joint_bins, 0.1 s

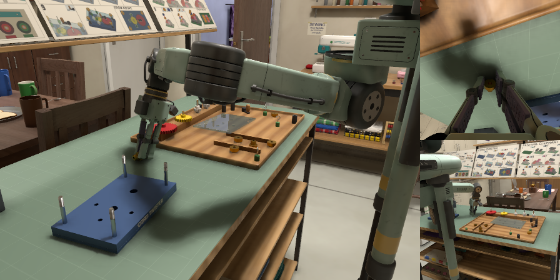R joints -61 105 92 108 94 93 61, 724 136 25, 10 33 -94, -95 30 0, 22. Torso joints 600. Base. Camera 166 795 384, 43 -83 -36, -88 -47 0

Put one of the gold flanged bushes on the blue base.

120 128 120 127 117 130 132 30 128 128 128 128
